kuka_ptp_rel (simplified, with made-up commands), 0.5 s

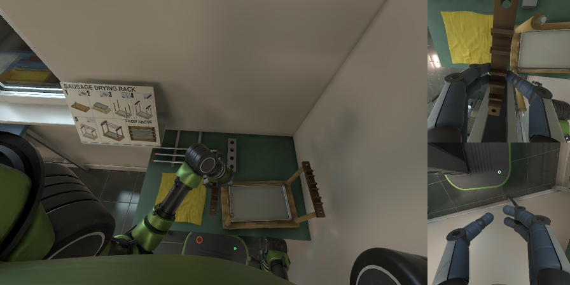R joints 0 -30 78 0 -84 0, 104 -220 750, 7 0 -100, 100 0 7, 16, tips 0 -18 145, 12 16 146, -12 16 146. L joints -27 -14 131 28 -96 131, 326 51 1099, 0 11 -99, 10 -99 -11, 20, tips 0 18 144, 12 -19 146, -12 -19 146. Torso joints 836. Base. Camera 97 13 1825, 49 10 -86, 20 -98 0

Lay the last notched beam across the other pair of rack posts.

R: GRIP(16.0)
L: PTP_REL {A1 -1.02, A2 1.45, A3 0.93, A4 -1.58, A5 -0.17, A6 5.10}
L: GRIP(4.8)
